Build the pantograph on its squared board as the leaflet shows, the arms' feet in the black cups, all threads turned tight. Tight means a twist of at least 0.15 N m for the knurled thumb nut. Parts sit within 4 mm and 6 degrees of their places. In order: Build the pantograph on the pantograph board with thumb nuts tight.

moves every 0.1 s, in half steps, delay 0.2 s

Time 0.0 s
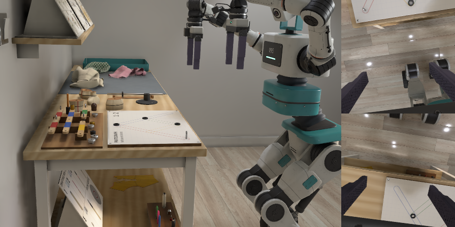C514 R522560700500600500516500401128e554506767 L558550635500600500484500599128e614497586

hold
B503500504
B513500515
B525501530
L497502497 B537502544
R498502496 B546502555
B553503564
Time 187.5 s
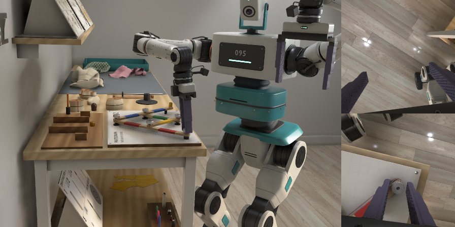C514 R515606600508600497530495405034e471534667 L592550539500600500423500564128e657504571

hold
R500500500500500500500
hold
hold
hold
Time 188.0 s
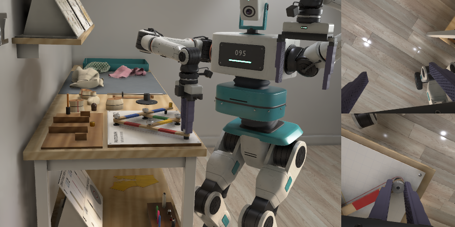C514 R514606600500600500542500409024e474531663 L592550539500600500423500564128e657504571

R501500501500542500500
R500500500500586500500
R501500499500600500500
R501500499500602500500
R501500499500602500500
R501500499500600500500
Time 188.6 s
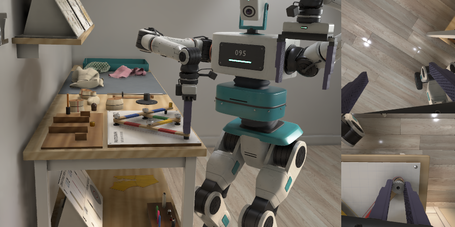C514 R514606600500600500493500400024e474531663 L592550539500600500423500564128e657504571

R501500499499600499500e501488501
R501502499499602499500
R501502499500602500500
R501502499500602500500
R501502499500602500500e504482501
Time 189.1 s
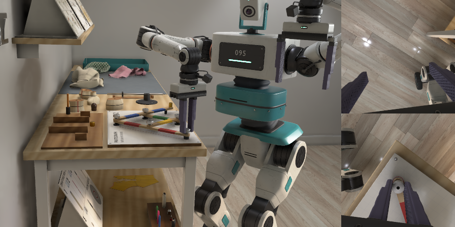C514 R514606600500600500414500449024e475528663 L592550539500600500423500564128e657504571

R500502500500602500500
R500502500499600501500
R500502500499600501500
R500502500500602500500
R500502500500602500500
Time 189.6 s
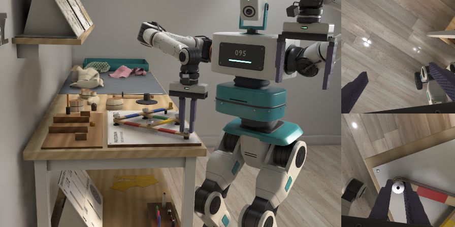C514 R515606600500600500409500541024e476524663 L592550539500600500423500564128e657504571

R500502500500602500500
R500502500500602500500
R500502500500602500500
R500502500500600500500e510480498
R500502500500600500500
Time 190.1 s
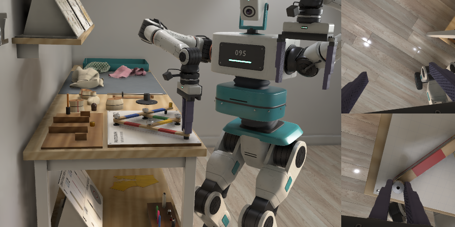C514 R515606600500600500481500598024e477521663 L592550539500600500423500564128e657504571

R500502500500594500510
R500502500500560500500
hold
hold
hold
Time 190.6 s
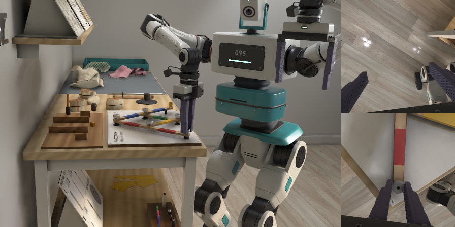C514 R515606600500600500559500581024e479517663 L592550539500600500423500564128e657504571

R500500500500500500500
R500498500500492500500
R500498500500456500500
R500500500500418500500
R500500500500400500500
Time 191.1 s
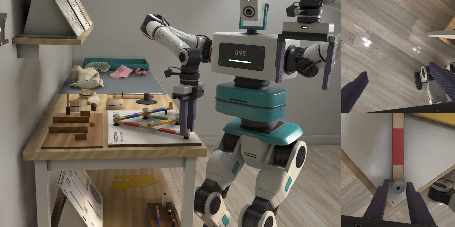C514 R515606600500600500558500581034e479517663 L592550539500600500423500564128e657504571

R500500500500396500500
R500500500500396500500
R500502500500396500500
R500500500500396500500e496508502
R500500500500396500500
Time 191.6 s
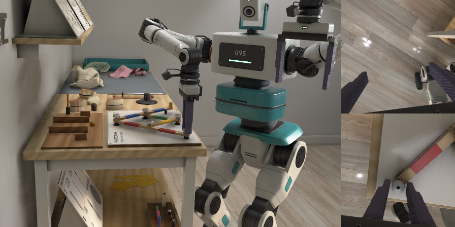C514 R515606600500600500474500597034e477522663 L592550539500600500423500564128e657504571

R500500500500396500500
R500500500500398500500
R499500499499398499500
R500502500500396500500
R500500500500396500500
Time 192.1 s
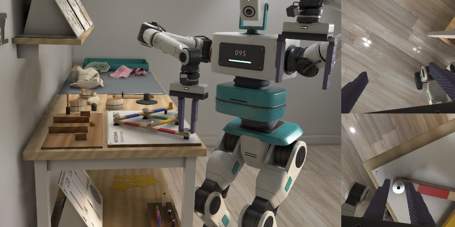C514 R515606600500600500405500532034e476525663 L592550539500600500423500564128e657504571

R501500499500396500500
R500500500500396500500e499508499
R500500500500396500500
R500500500500396500500
R500500500500396500500
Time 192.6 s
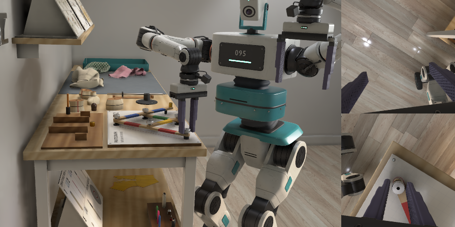C514 R515606600500600500421500439034e475529663 L592550539500600500423500564128e657504571

R500500500500396500500
R500500500500396500500
R500500500500396500500e500502500
R500500500500398500500
R500500500500398500500
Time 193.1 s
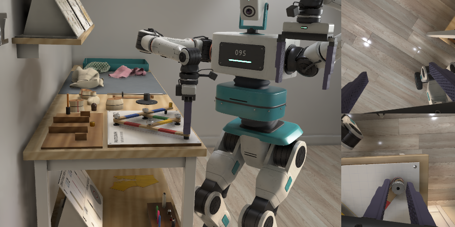C514 R515606600500600500507500400034e474532663 L592550539500600500423500564128e657504571

R500500500501396501500
R500500500501396501500
R500500500500396500500
R499502501500396500500
R500500500500404500500
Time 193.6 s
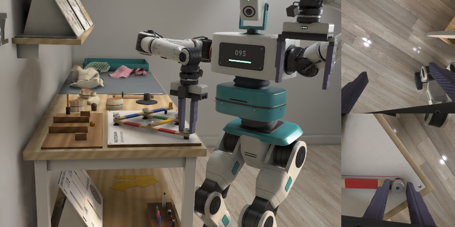C514 R515606600500600500587500450034e474534663 L592550539500600500423500564128e657504571

R500500500500440500500
R500500500500478500500
hold
R500500500500500500466
hold
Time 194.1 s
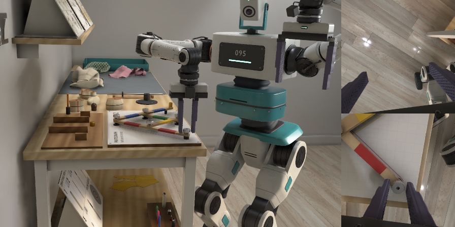C514 R515606600500600500599500514034e474535663 L592550539500600500423500564128e657504571

hold
hold
hold
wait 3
R500500500500544500500e503492497
R500500500500588500500
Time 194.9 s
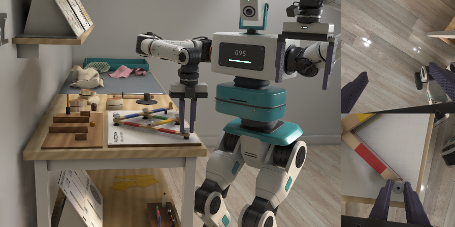C514 R515606600500600500599500514024e474535663 L592550539500600500423500564128e657504571

R500500500500602500500
R500500500500604500500
R500500500500604500500e501486501
R500500500500604500500
R500500500500604500500
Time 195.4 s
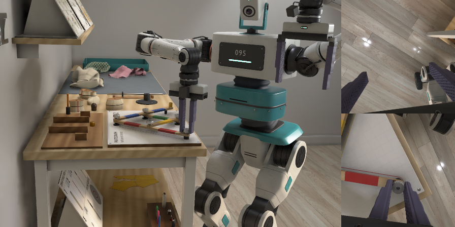C514 R515606600500600500584500446024e474534663 L592550539500600500423500564128e657504571

R500500500500604500500
R500500500500604500500
R500500500500604500500
R500500500500604500500
R500500500500604500500
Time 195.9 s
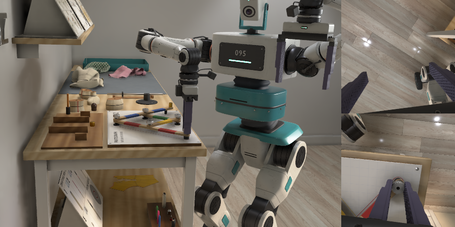C514 R515606600500600500502500400024e474531663 L592550539500600500423500564128e657504571

R500500500500604500500e504484498
R500500500500604500500
R500500500500604500500
R500500500500604500500
R500500500500602500500
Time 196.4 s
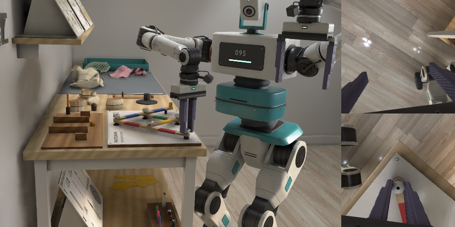C514 R515606600500600500418500443024e475528663 L592550539500600500423500564128e657504571

R500500500500602500500
R500500500500604500500e506482500
R500500500500604500500
R500500500500604500500
R500500500500604500500
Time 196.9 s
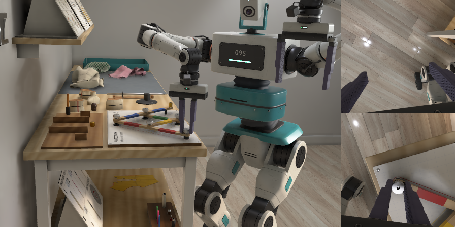C514 R515606600500600500407500536024e476525663 L592550539500600500423500564128e657504571

R500500500500604500500
R500500500500604500500
R500500500500604500500
R500500500500604500500
R500500500500604500500e510478498
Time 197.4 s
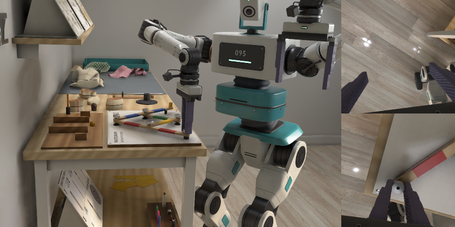C514 R514606600500600500478500598024e477522663 L592550539500600500423500564128e657504571

R500500500500596500510
R500500500500560500500
R500500500500522500500
hold
R500500500500492500500
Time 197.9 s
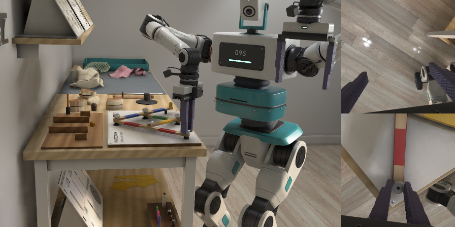C514 R515606600500600500559500581032e479517663 L592550539500600500423500564128e657504571

R500500500500456500500
R500500500500416500500
R500500500500398500500
R500500500500396500500
R500502500500396500500
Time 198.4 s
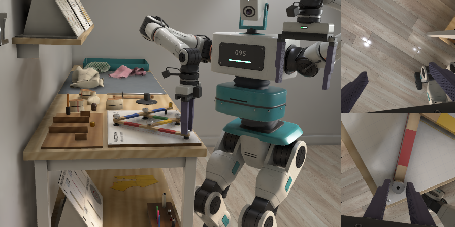C514 R515606600500600500531500595034e478519663 L592550539500600500423500564128e657504571

R500502500499396501500
R500500500499398501500
R500500500500398500500
R500500500500396500500e497508500
R500500500500396500500
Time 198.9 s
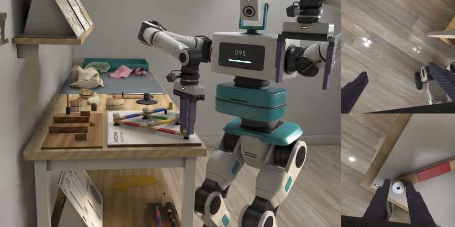C514 R515607600500600500439500579034e476524663 L592550539500600500423500564128e657504571

R500500500500396500500
R500500500500396500500
R499500499500396500500
R500500500500396500500
R500500500500396500500
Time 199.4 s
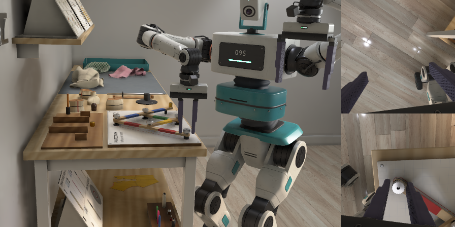C514 R515606600500600500400500493034e475527663 L592550539500600500423500564128e657504571

R500500500500396500500
R500500500500396500500e500502500
R500500500500398500500
R500500500500396500500
R500500500500396500500
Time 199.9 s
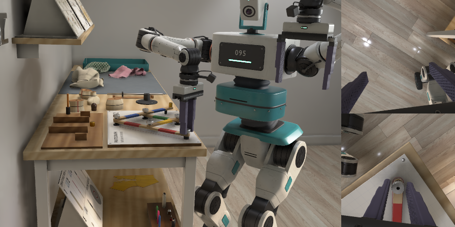C514 R514607600500600500451500413034e474530663 L592550539500600500423500564128e657504571

R500500500500396500500
R500500500500396500500
R500500500501396501500
R500500500501398501500
R501500499500396500500
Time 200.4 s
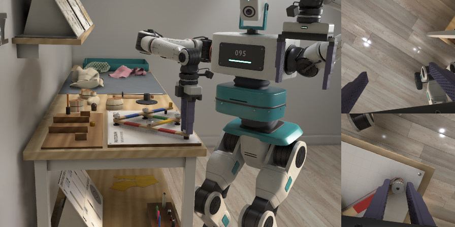C514 R515606600501600500545499411034e474533664 L592550539500600500423500564128e657504571

R500502500500396500500e499502501
R499502501500396500500
R500500500500404500500
R500500500500440500500
hold
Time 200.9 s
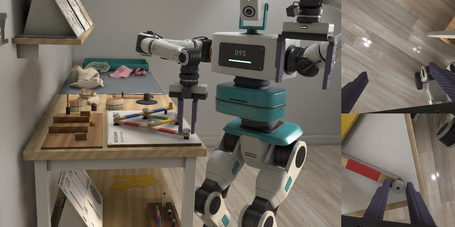C514 R515607600500600500599500488034e474534663 L592550539500600500423500564128e657504571

hold
R500500500500500500466
hold
hold
hold
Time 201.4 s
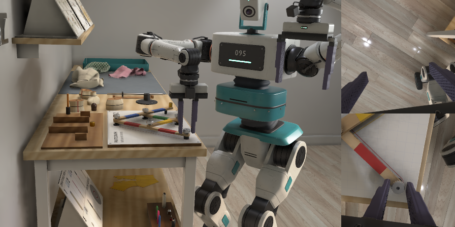C514 R515607600500600500599500515034e474535663 L592550539500600500423500564128e657504571

hold
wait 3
R500500500500544500500
R500500500500588500500
R500500500500602500500
R500500500500602500500e501486501
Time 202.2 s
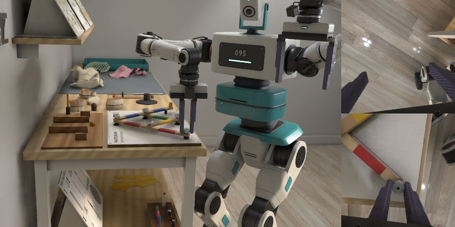C514 R515607600500600500600500501024e474535663 L592550539500600500423500564128e657504571

R500500500500604500500
R500500500500604500500
R500500500500604500500
R500500500500604500500
R500500500500604500500
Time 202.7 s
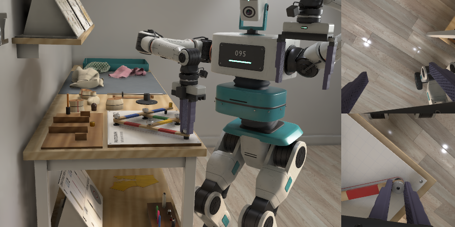C514 R514607600500600500557500418024e474533663 L592550539500600500423500564128e657504571

R500500500500604500500
R501500499500604500500
R501500499500604500500e503484500
R501500499500604500500
R500500500500604500500
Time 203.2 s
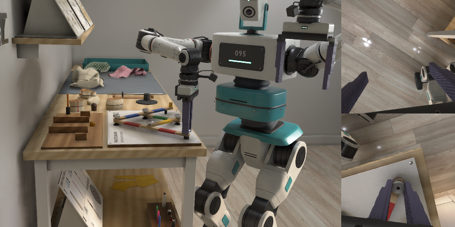C514 R514607600500600500464500407024e474531663 L592550539500600500423500564128e657504571

R500500500500604500500
R500500500500604500500
R501500499500604500500
R501500499500604500500
R500500500500604500500e504482501
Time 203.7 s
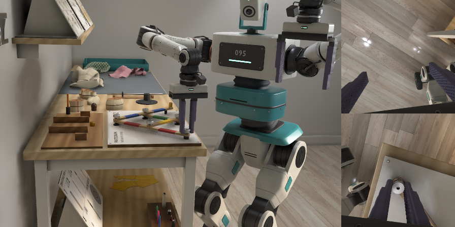C514 R515607600500600500402500479024e475528663 L592550539500600500423500564128e657504571

R500500500499604501500
R500500500499604501500
R500500500500602500500
R500500500500604500500
R500500500500604500500
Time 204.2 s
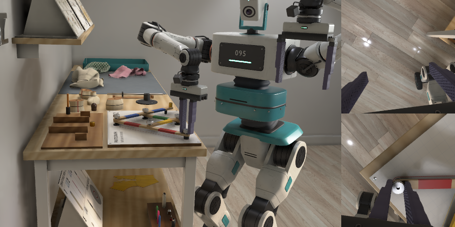C514 R515607600499600500428500569024e476524663 L592550539500600500423500564128e657504571

R500500500500604500500
R500500500500604500500
R500500500500604500500e510478498
R500500500500596500510
R500500500500560500500
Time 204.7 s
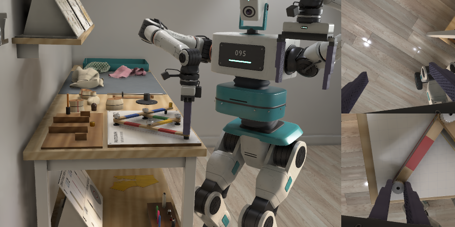C514 R515607600500600500517500598024e477521663 L592550539500600500423500564128e657504571

hold
hold
R500500500500492500500
R500500500500456500500
R500500500500418500500
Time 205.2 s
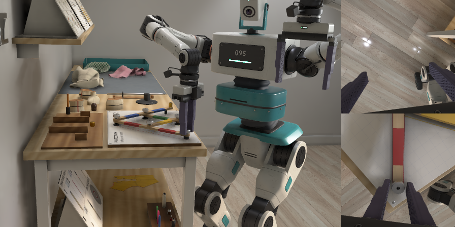C514 R515607600500600500560500580034e479518663 L592550539500600500423500564128e657504571

R500500500500400500500
R500500500500396500500
R500502500500396500500
R500500500500396500500
R500500500500396500500
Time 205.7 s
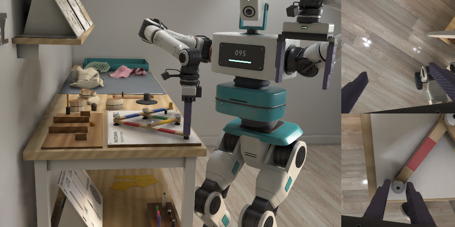C514 R515607600500600500492500600034e477522663 L592550539500600500423500564128e657504571

R500500500500398500500
R500500500500398500500e497508500
R500500500500396500500
R500500500500396500500
R500500500499396499500
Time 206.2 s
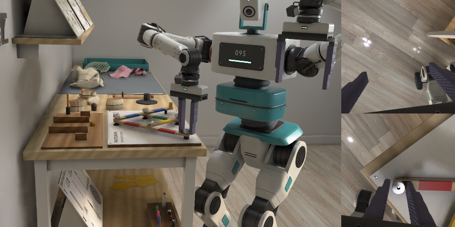C514 R515607600500600500413500550034e476526663 L592550539500600500423500564128e657504571

R500500500499396499500
R500500500500396500500
R500500500500396500500e500502500
R500502500500396500500
R500500500500396500500
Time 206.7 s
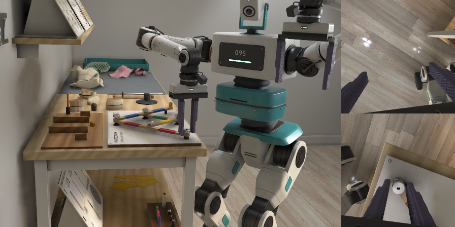C514 R515607600500600500411500455034e474529663 L592550539500600500423500564128e657504571

R500500500500396500500
R499500499500396500500
R500500500500396500500
R500500500500398500500
R500500500500398500500
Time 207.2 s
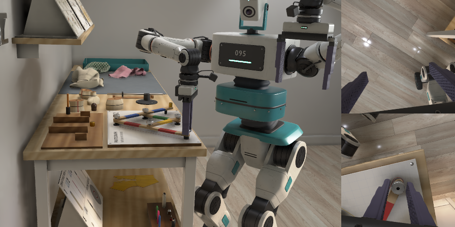C514 R515607600500600500488500401034e474531663 L592550539500600500423500564128e657504571

R500500500500396500500
R500500500500396500500e500498500
R500500500500396500500
R500500500499396501500
R501502501500396500500
